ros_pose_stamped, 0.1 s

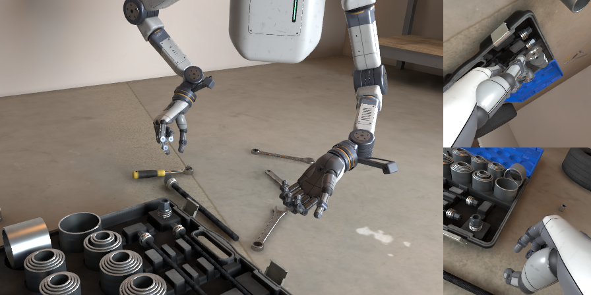R 161 -247 164, 31 20 -93, 71 -70 8, 16, tips 15 25 124, 15 68 125, 7 44 74, -10 40 66, -21 39 59. L 464 75 247, 65 -66 37, -26 27 93, 0, tips 64 -96 79, 23 -80 105, 5 -84 111, -13 -78 106, -31 -68 91. Camera 1288 18 643, -92 -11 -38, -13 99 4
right_pose: {position: {x: 0.1611, y: -0.2475, z: 0.1635}, orientation: {x: -0.903, y: -0.386, z: -0.185, w: 0.035}}
right_gripper: {position: 0.0157}
right_thumb: {thumb_x: 0.0149, thumb_y: 0.0252, thumb_z: 0.1242}
right_index: {index_x: 0.0150, index_y: 0.0681, index_z: 0.1249}
right_middle: {middle_x: 0.0065, middle_y: 0.0437, middle_z: 0.0741}
right_ring: {ring_x: -0.0104, ring_y: 0.0402, ring_z: 0.0656}
right_little: {little_x: -0.0213, little_y: 0.0391, little_z: 0.0593}
left_pose: {position: {x: 0.4637, y: 0.0755, z: 0.2470}, orientation: {x: 0.516, y: 0.215, z: 0.314, w: 0.767}}
left_gripper: {position: 0.0000}
left_thumb: {thumb_x: 0.0640, thumb_y: -0.0958, thumb_z: 0.0794}
left_index: {index_x: 0.0229, index_y: -0.0801, index_z: 0.1046}
left_middle: {middle_x: 0.0050, middle_y: -0.0839, middle_z: 0.1113}
left_ring: {ring_x: -0.0131, ring_y: -0.0784, ring_z: 0.1059}
left_little: {little_x: -0.0314, little_y: -0.0682, little_z: 0.0912}

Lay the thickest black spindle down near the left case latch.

right_pose: {position: {x: 0.1612, y: -0.2480, z: 0.1620}, orientation: {x: -0.903, y: -0.386, z: -0.185, w: 0.034}}
right_gripper: {position: 0.0154}
right_thumb: {thumb_x: 0.0148, thumb_y: 0.0249, thumb_z: 0.1243}
right_index: {index_x: 0.0146, index_y: 0.0685, index_z: 0.1248}
right_middle: {middle_x: 0.0065, middle_y: 0.0439, middle_z: 0.0743}
right_ring: {ring_x: -0.0104, ring_y: 0.0401, ring_z: 0.0657}
right_little: {little_x: -0.0210, little_y: 0.0391, little_z: 0.0593}
left_thumb: {thumb_x: 0.0645, thumb_y: -0.0962, thumb_z: 0.0800}
left_index: {index_x: 0.0229, index_y: -0.0795, index_z: 0.1047}
left_middle: {middle_x: 0.0050, middle_y: -0.0838, middle_z: 0.1113}
left_ring: {ring_x: -0.0131, ring_y: -0.0786, ring_z: 0.1059}
left_little: {little_x: -0.0313, little_y: -0.0684, little_z: 0.0910}
